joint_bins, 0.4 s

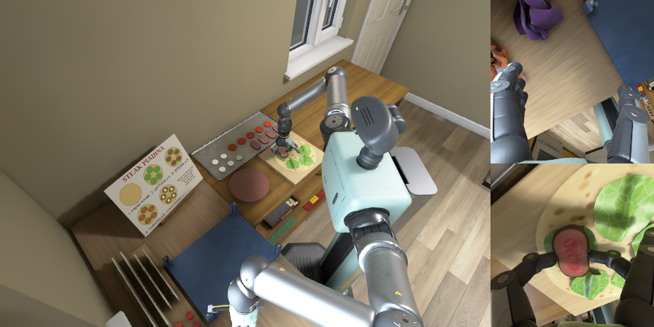R joints 67 108 -103 123 -61 -13 -92, 199 -521 37, -8 -3 -100, -97 -24 8, 38, tips 0 -29 129, 23 96 135, 0 27 130, -23 90 139. L joints -24 131 24 117 -66 29 -129, 450 368 296, 0 0 -100, 0 -100 0, 126, tips 0 76 145, 23 -74 147, 0 -74 147, -23 -74 147. Torso joints 803. Base. Camera 457 542 1216, -2 -64 -77, -100 3 1

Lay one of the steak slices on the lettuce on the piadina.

126 126 124 126 134 126 126 47 128 128 128 128 128 128 128 128 128 128 128 128 129 128 128 129 128 128 128 255 128 128 128 128 128 128 128 128 128 128 128 128 128 128 128 128
